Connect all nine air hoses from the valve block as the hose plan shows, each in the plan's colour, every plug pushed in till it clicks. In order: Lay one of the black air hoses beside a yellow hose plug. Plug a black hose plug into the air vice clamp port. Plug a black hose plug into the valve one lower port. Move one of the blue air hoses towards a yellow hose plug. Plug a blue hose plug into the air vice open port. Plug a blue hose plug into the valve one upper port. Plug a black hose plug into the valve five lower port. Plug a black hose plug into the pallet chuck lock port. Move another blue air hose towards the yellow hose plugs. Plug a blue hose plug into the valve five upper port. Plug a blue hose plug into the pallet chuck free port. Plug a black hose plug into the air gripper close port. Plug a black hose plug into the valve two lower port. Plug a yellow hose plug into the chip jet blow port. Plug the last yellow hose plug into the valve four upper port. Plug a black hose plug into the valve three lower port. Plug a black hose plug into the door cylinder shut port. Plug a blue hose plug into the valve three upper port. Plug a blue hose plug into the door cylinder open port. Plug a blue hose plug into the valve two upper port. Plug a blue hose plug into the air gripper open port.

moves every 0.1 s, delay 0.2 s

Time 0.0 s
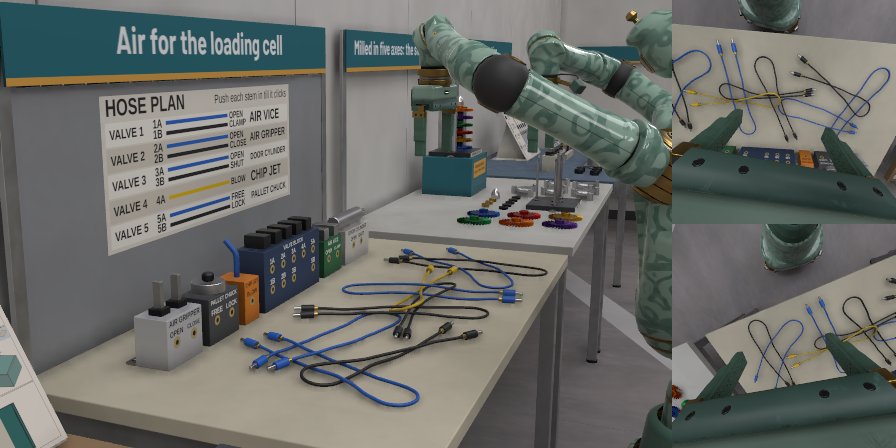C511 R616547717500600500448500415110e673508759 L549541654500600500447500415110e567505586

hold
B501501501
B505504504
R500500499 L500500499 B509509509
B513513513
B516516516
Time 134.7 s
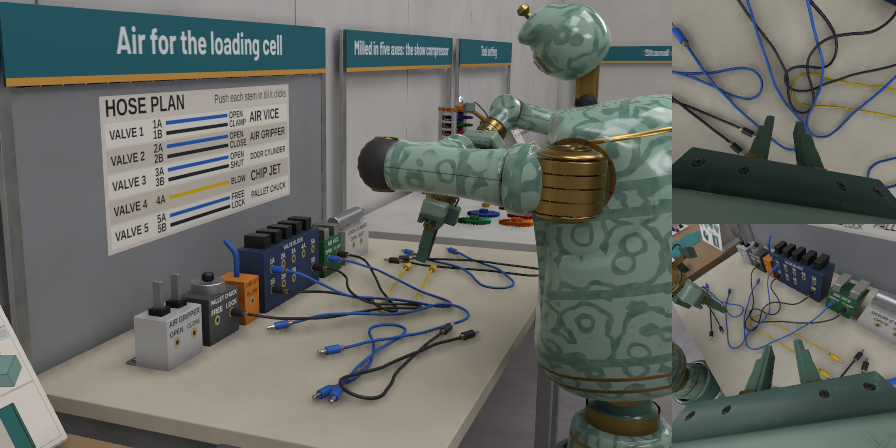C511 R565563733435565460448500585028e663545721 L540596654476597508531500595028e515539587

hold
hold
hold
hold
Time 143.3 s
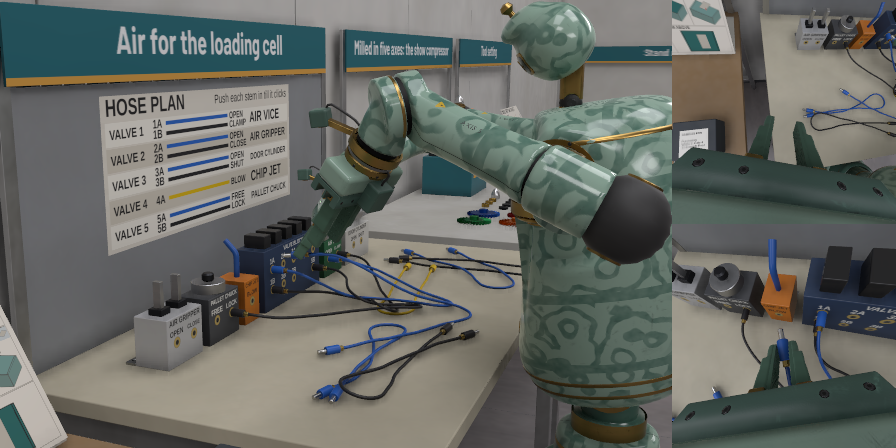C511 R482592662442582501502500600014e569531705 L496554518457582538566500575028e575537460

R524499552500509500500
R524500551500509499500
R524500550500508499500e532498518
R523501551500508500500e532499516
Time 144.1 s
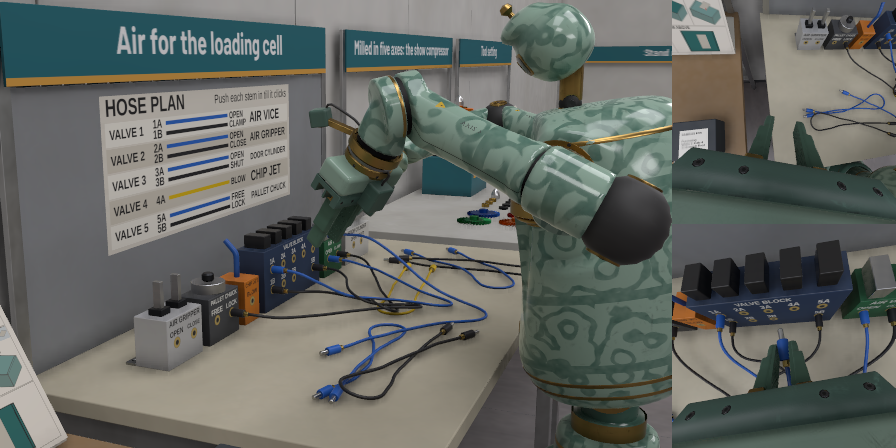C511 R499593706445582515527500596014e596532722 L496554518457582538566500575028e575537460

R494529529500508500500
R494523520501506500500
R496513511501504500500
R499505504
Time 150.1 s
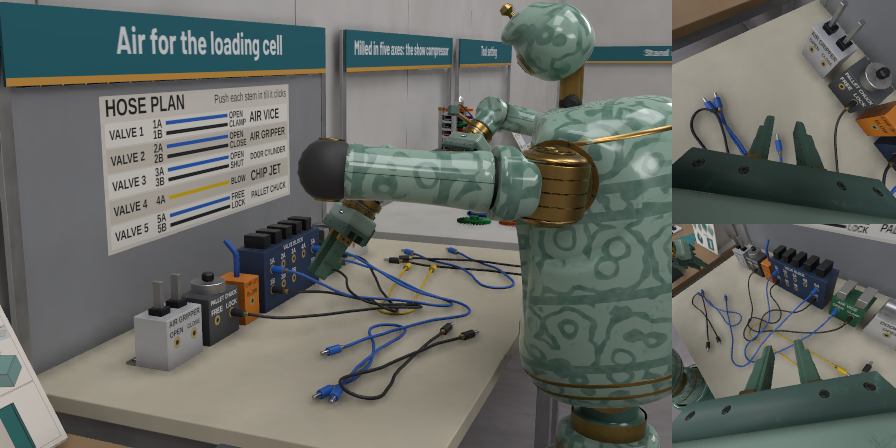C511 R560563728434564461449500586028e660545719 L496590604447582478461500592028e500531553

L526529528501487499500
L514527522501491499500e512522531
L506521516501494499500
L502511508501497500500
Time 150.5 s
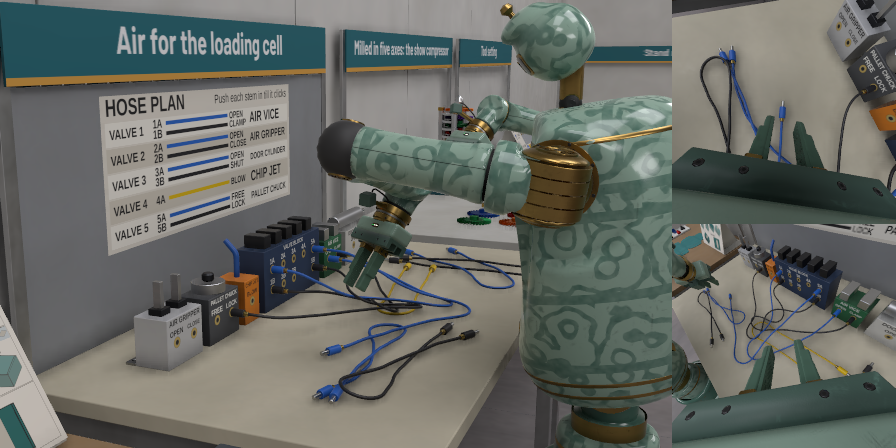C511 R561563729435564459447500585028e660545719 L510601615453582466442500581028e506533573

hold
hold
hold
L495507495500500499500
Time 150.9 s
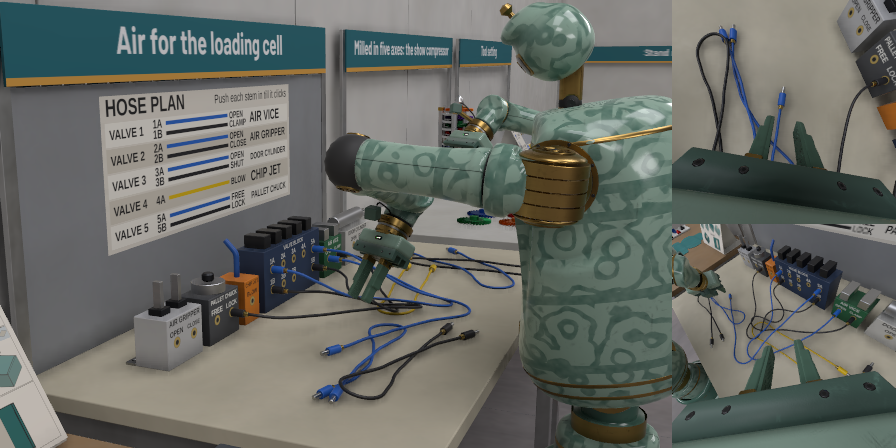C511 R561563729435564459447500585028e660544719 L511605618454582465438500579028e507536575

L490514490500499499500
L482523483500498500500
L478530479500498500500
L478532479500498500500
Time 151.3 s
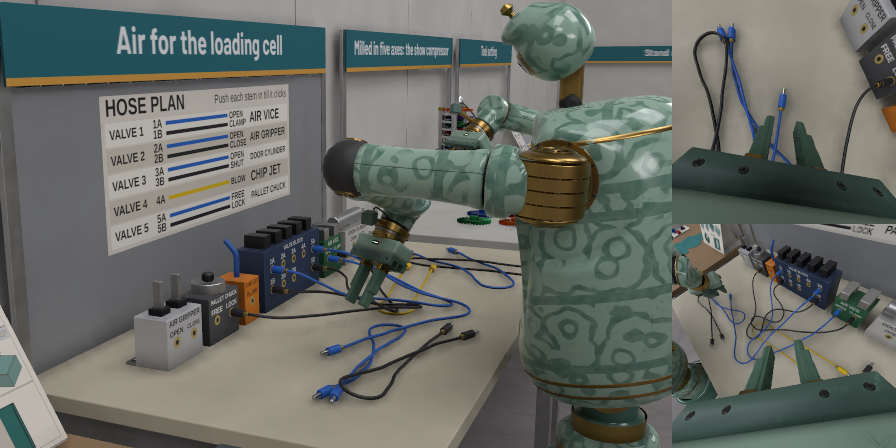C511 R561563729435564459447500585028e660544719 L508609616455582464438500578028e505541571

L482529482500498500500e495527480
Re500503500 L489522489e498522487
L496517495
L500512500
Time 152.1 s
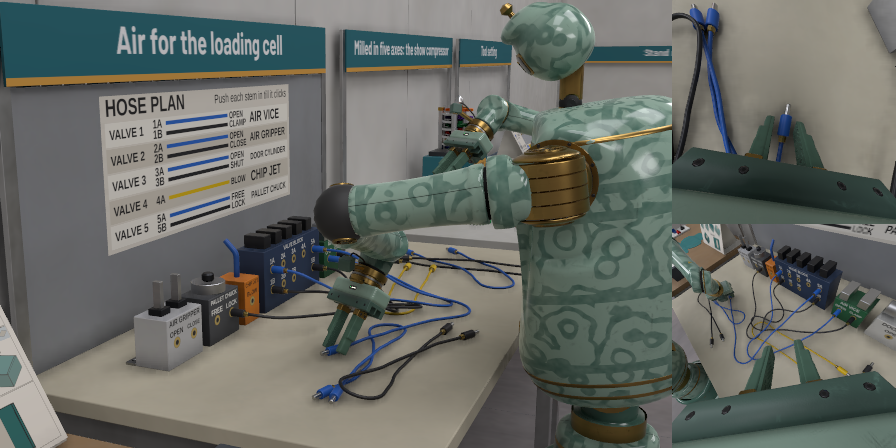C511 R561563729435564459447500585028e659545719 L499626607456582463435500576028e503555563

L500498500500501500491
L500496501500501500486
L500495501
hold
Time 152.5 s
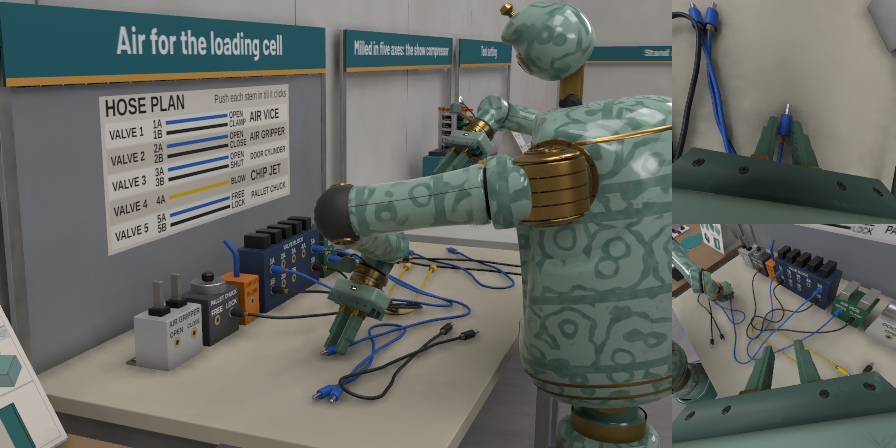C511 R560563729435564459447500585028e659545719 L499626607456582463436500577015e503554563

L501500500
L500503500
L500504499
hold
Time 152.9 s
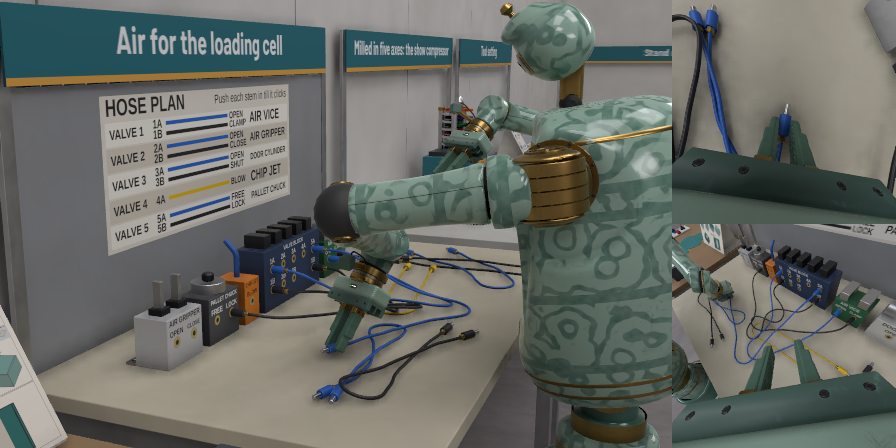C511 R560563729435564459447500585028e659545719 L499626608456582463436500577015e503554563

L500501500
L500501500500500500492
L500501500500500500492
L500501500500500500492
hold
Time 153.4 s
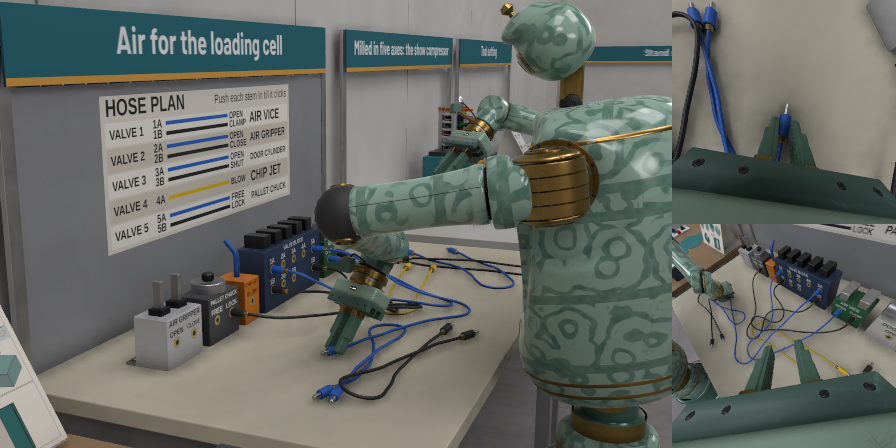C511 R561563729435564459447500585028e659545719 L499626608456582463436500577015e503555563

L500499500500501500500
L498492500500502500500
L495482501501504500500
L492469502500507500500
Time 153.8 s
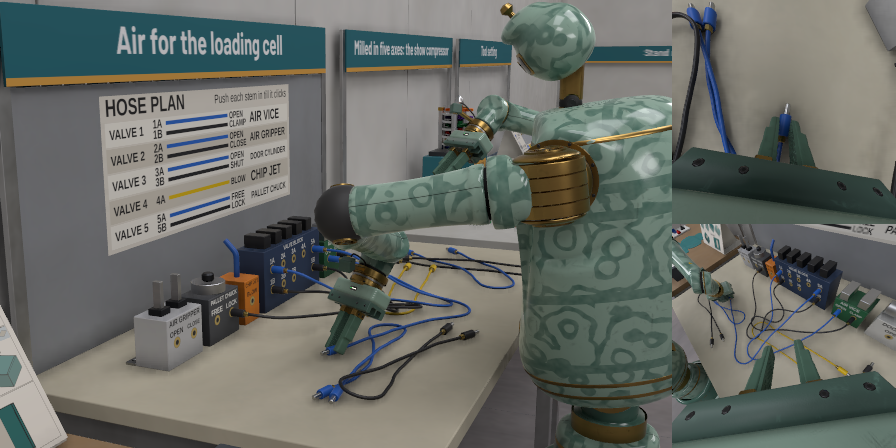C511 R560563729435564459447500585028e659545719 L498624608455582464438500578014e503554563

L488459503500510500500
L485453504500512500500e493475485
L483452504500514500500
L479459505499516500500
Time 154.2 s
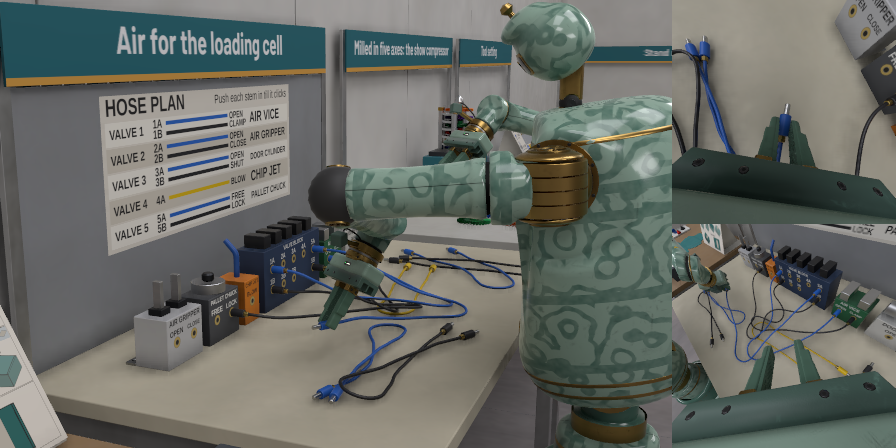C511 R561563729435564459447500585028e659545719 L493607609450582472451500587014e500544558

L476469506499517500500
L475480507500518500500
L475487506500519500500
L474493506500518501500
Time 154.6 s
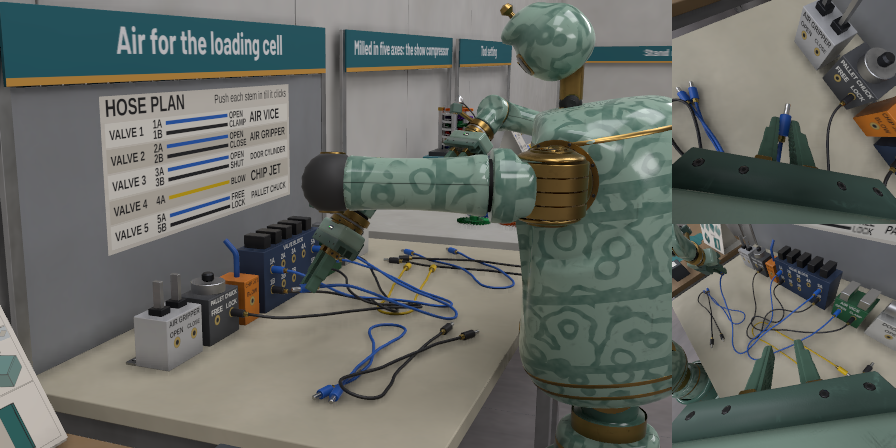C511 R561563729435564459447500585028e659545719 L484596612446582483471501596014e498542550

L473497506501518501500
L474501506501518500500
L474504506500519500500
L474509507500519501500
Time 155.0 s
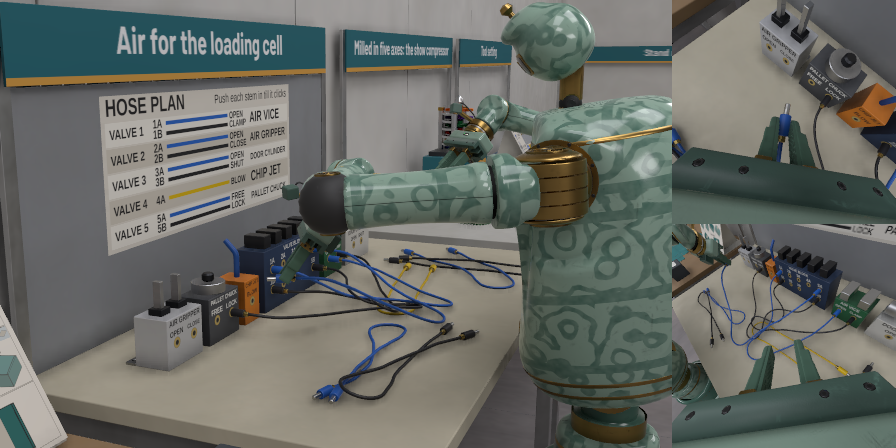C511 R561563729435564459447500585028e659545719 L473594614444583498497500600014e498549543

L474514507501519501500
L474525507501517500500
L475535507501515500500
L479538507501513500500
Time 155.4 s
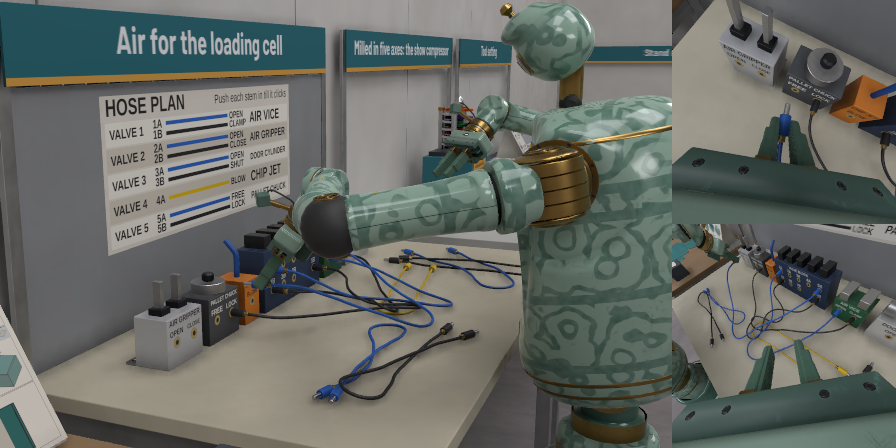C511 R561563729435564460447500585028e659545719 L461602617445583514526501597014e499556538

L485534505501510500500
L490526504501507500500
L493519503500505501500
L496511501
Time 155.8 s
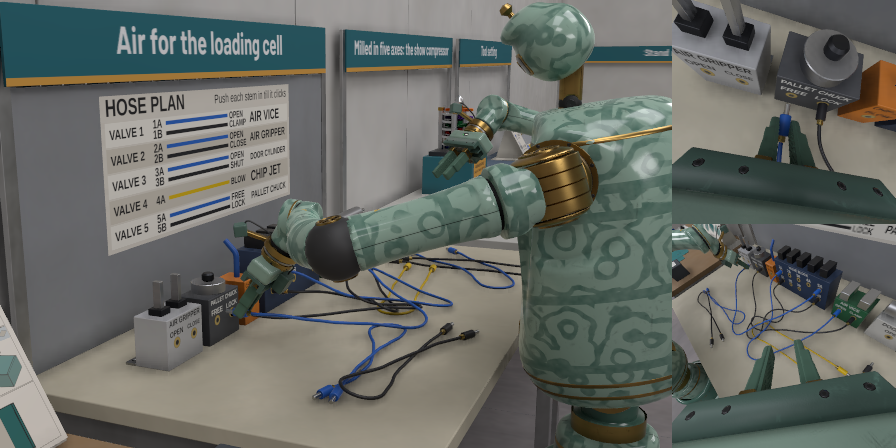C511 R560563729435564460447500585028e659545719 L454615620448582522538500592014e501563537

L499504500
hold
hold
hold
hold
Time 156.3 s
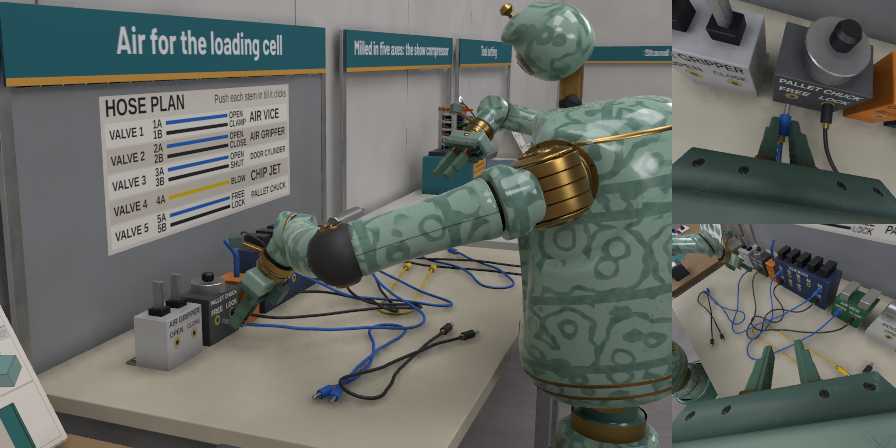C511 R560563729435564459447500585028e659545719 L453616620447582522539501592014e501565538

hold
L498500503501501500500
L496500505
L494499505
L494499504
L493499503
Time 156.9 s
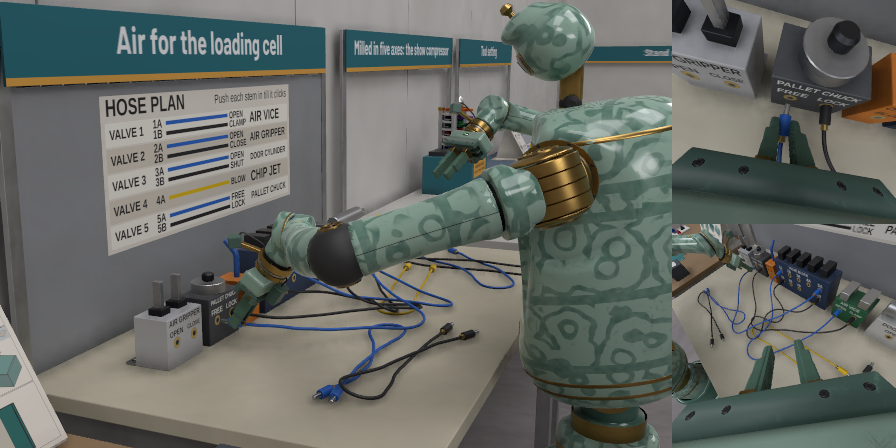C511 R560563729435564459447500585028e659545719 L452617621448582523540500592014e501565539

L492499503
L492499503
L491499504
L489499505
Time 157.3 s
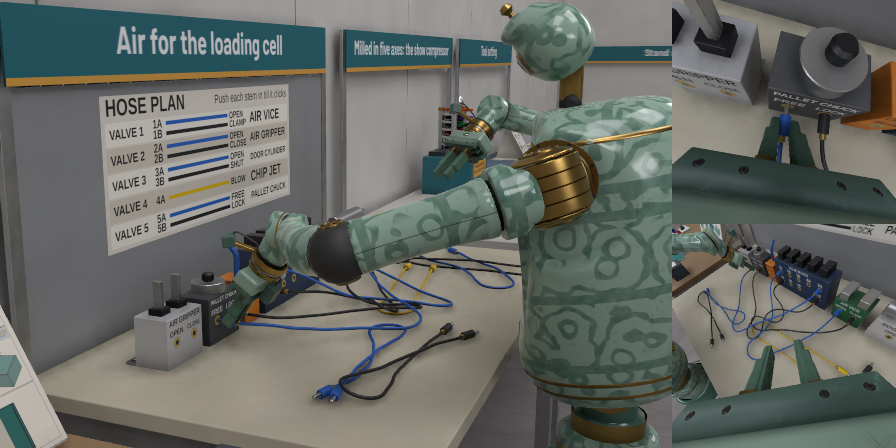C511 R561563729435564460447500585028e659545719 L449617622448582523540500591014e501564541

L490499504501500502500
L489499504
L489499505
hold
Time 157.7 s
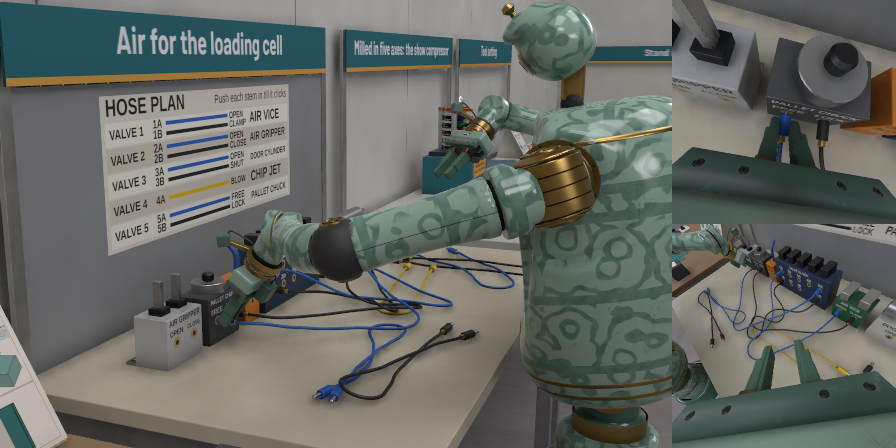C511 R561563728435564460447500585028e659545719 L447617623448582523540500591014e501564543

hold
hold
L495499502
L498499500501500502514
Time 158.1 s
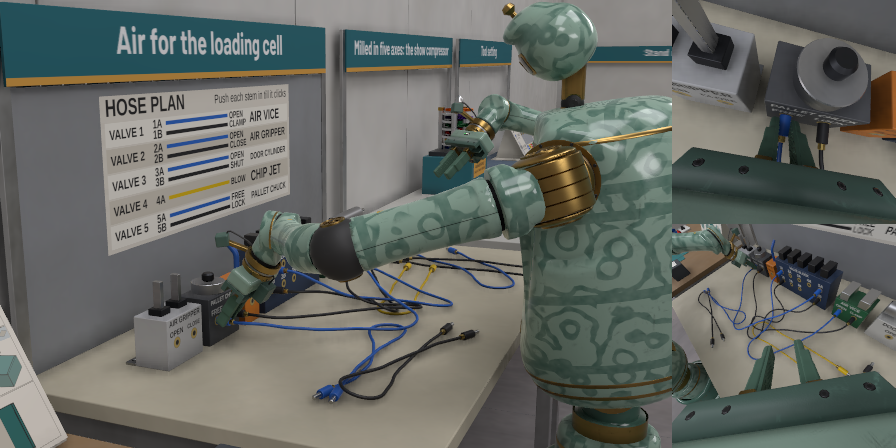C511 R561563728435564460447500585028e659545719 L447617624448582523540500592014e501564544

hold
hold
L501499500
L502498499
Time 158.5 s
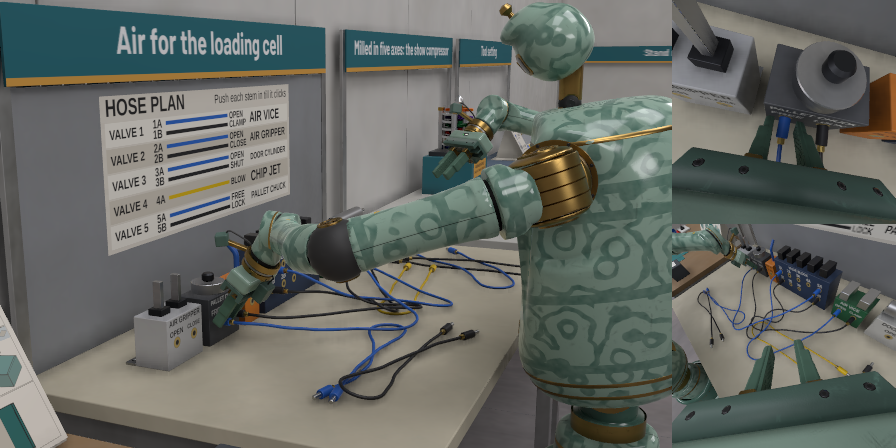C511 R560563729435564460447500585028e659545719 L446617624447582523540500592028e501564543

L502494499
L502488499
L507484497
L513483494
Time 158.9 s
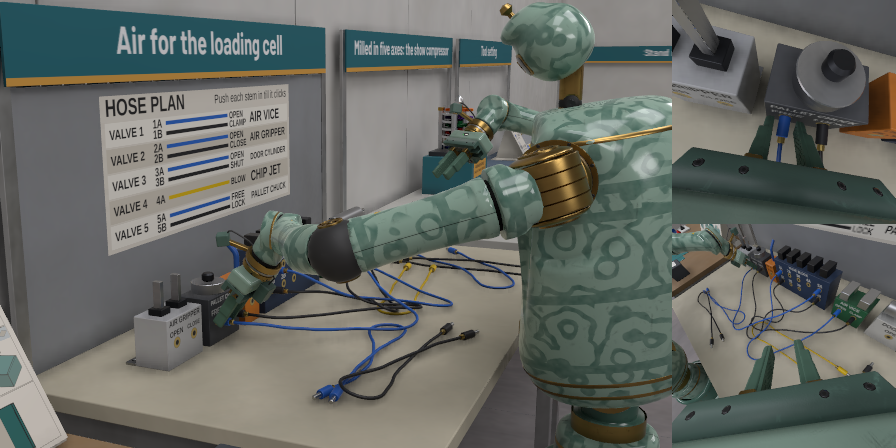C511 R560563729435564459447500585028e659545719 L447614624447581524540500592028e501563542

L521477490
L527470488
L532465486
L534464485
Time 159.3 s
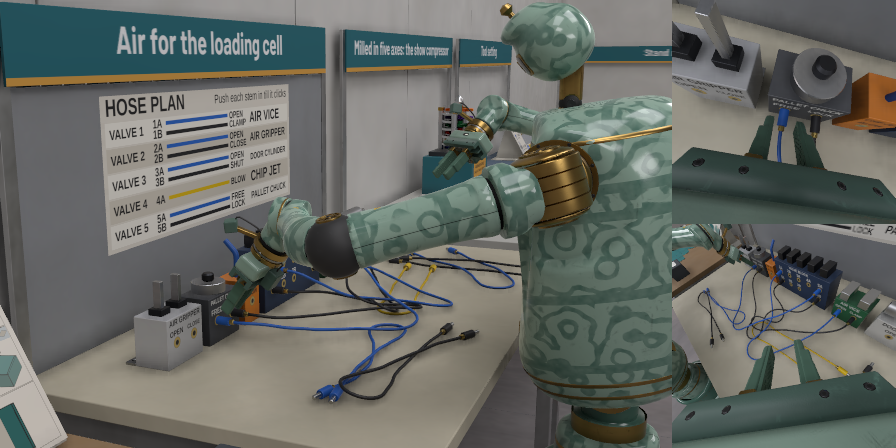C511 R560563729435564459447500585028e659545719 L453606621446581524540500591028e500560536

L534463485
L534462485
L534462485
L534462484
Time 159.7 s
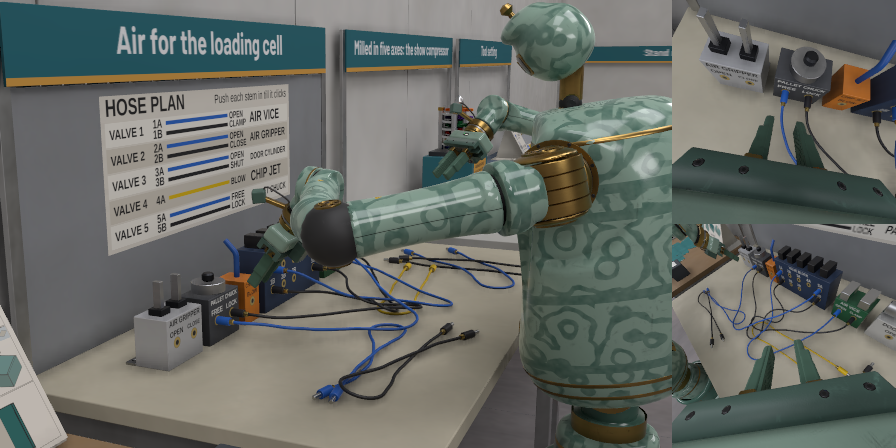C511 R560563729435564459447500585028e659545719 L467591615446581524540500591028e499552528

L533464485500500499500
L531466486
L524474489
L517481492
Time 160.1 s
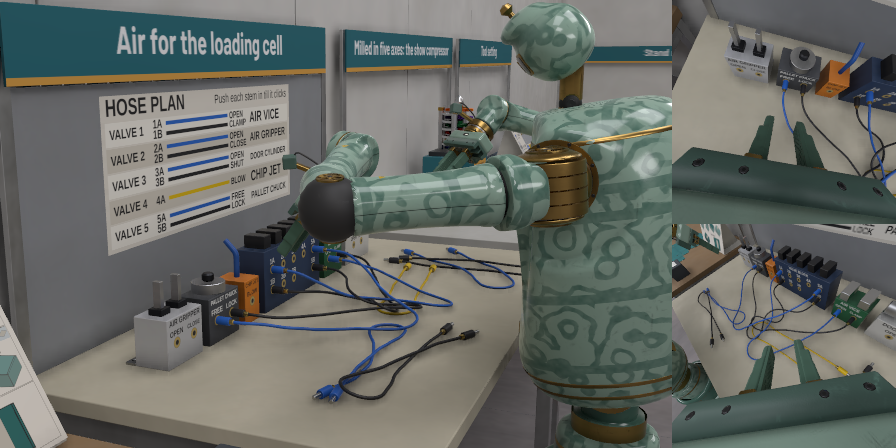C511 R560563729435564459447500585028e659545719 L483574608446581524541499591028e499541524

L509490496
hold
L501500500
hold
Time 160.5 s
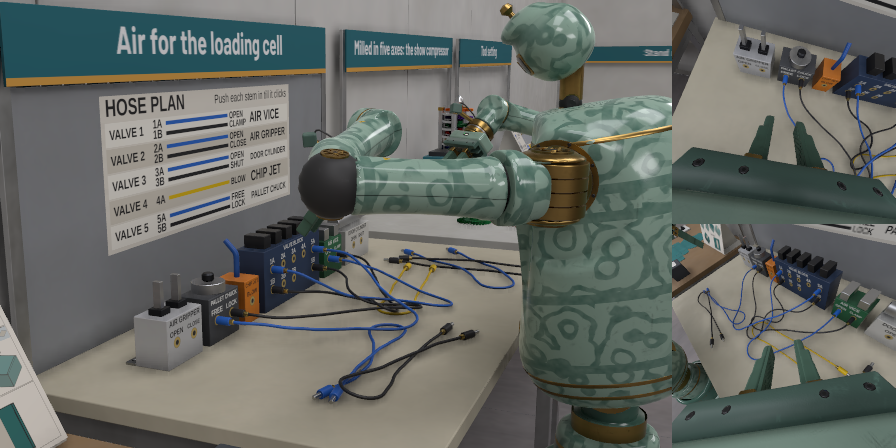C511 R561563729435564459447500585028e659545719 L487569606447581524540500591028e499536523

hold
L500499500501499500500
L499499501503499500500
L497498504505498500500e500500496
L495496506508497499500e501499496
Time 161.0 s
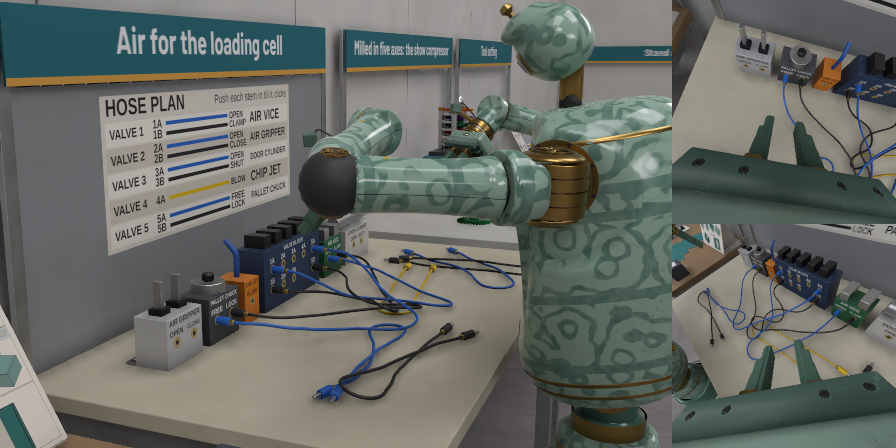C511 R561563729435564459447500585028e659545719 L487569606447581524540499592028e499537523

L493494508511496499500e501501493
L492493510514496499500e502502492
L490490512517495499500e502502491
L488486514519496499500e502503489
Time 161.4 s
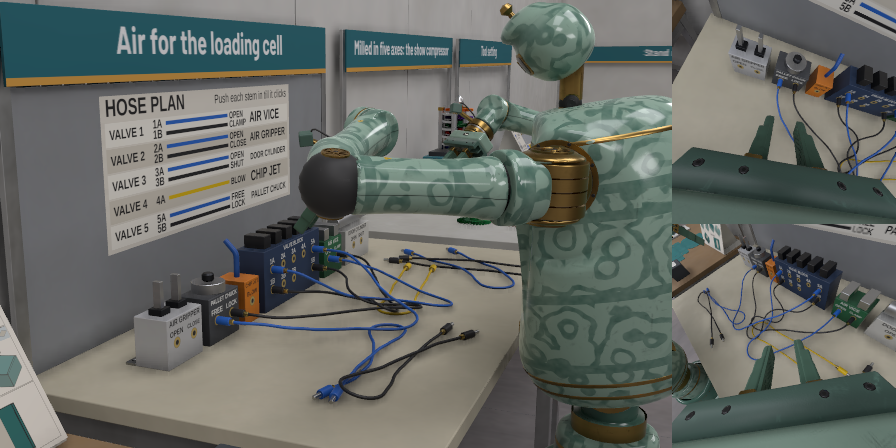C511 R561563729435564459447500585028e659545719 L485568609446578532535486593028e500537521

L485483516522496499500e503502488
L483478517524497500500e503504486
L483473516526499502500e504505485
L483468514527500503500e505504484
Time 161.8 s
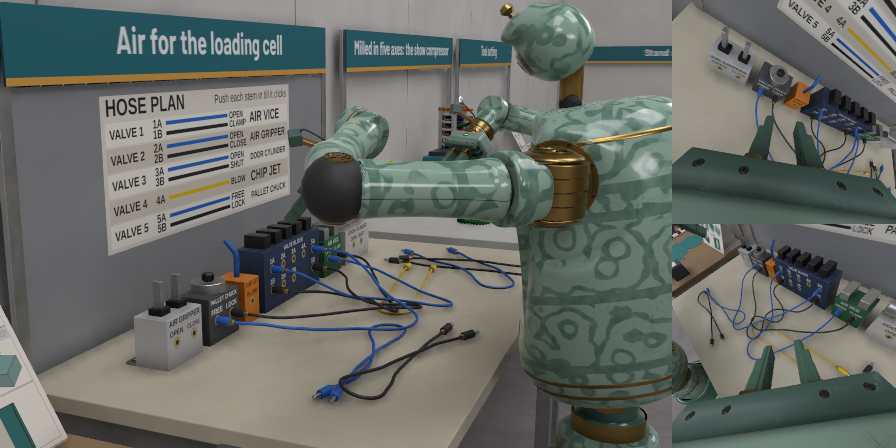C511 R560563729435564459447500585028e659545719 L479562616445567550529460587028e501538516

L483462513528502504500e506501483
L485458510528505506500e506504484
L488456507527507508500e506506483
L492453503525510509500e507504481
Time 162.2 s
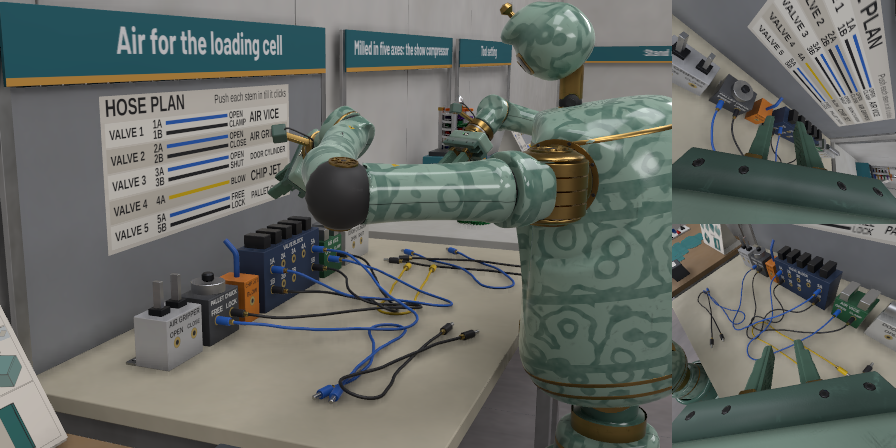C511 R561563729435564459447500585028e659545719 L472548621443541571533432565028e503539510

L497452498523512512500e508502482
L500452492520513517500e509501481
L503456486514514522500e510498481
L504462482508515527500e511494480
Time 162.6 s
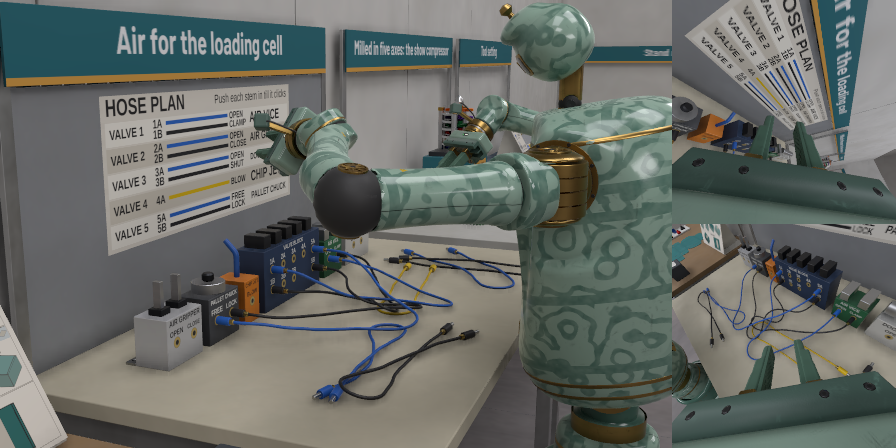C511 R561563729435564459447500585028e659545719 L469528622451505587551421534028e506539503

L507472479501514530500
L509485476495513531500
L509498474490513529500e513495481
L507511472485512526500
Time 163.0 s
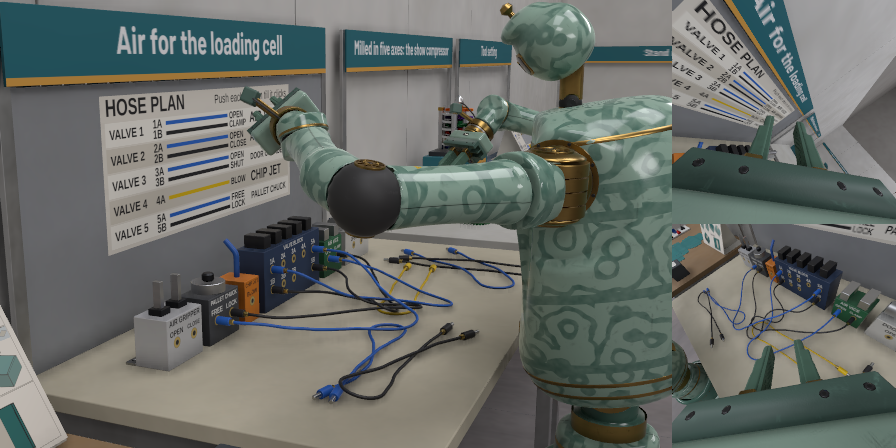C511 R560563729435564459447500585028e659545719 L471515615473484595583446515028e511536494

L503524470481511523500
L499532466478509520500e513498484
L495538461475507516500
L490542457474504512500
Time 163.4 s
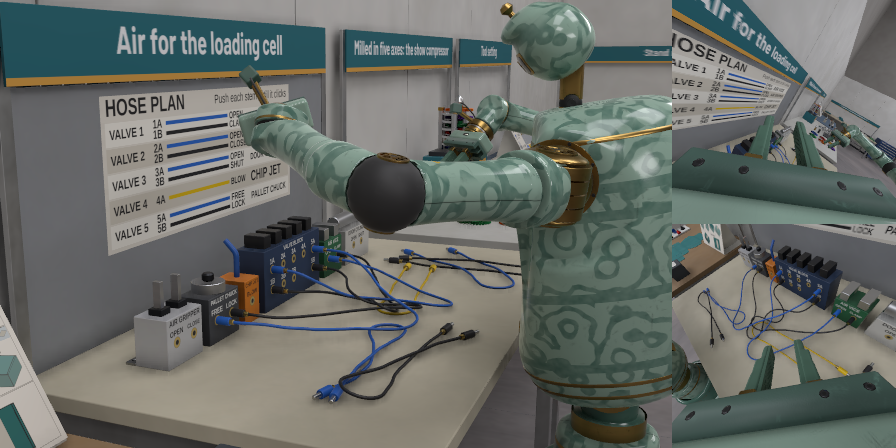C511 R561563729435564459447500585028e659545719 L474521603492500600598482507028e517534487

L488541453474502508500
L488541451474500505500
L488538450475499503500
L488534450476497501500
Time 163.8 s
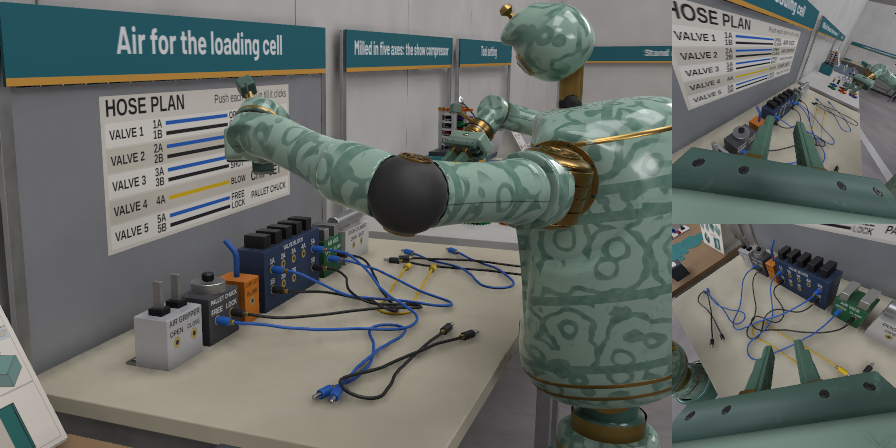C511 R561563729435564459447500585028e659545719 L470540582494539592600500506028e523533481

L490529452479496499500
L492525455482496498500
L494521460484496497500
L495516466487495497500
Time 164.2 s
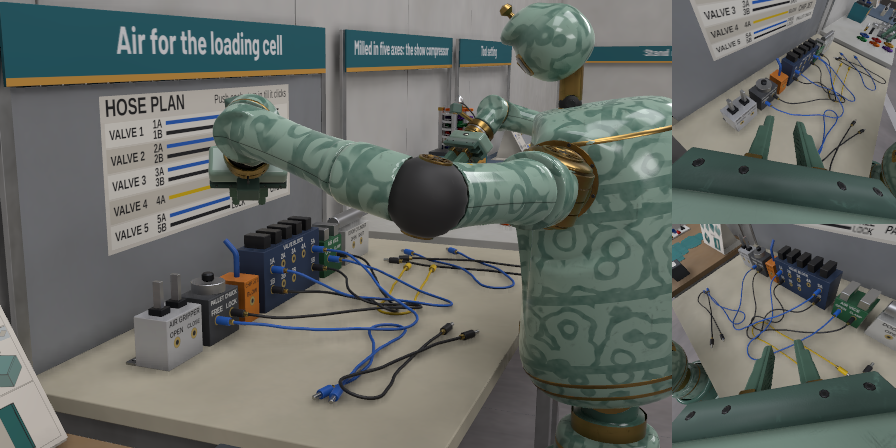C511 R561563729435564459447500585028e659545719 L466553561491564576599502510028e527534477

L497512473490496498500
L498509481492497498500
L499505488
hold
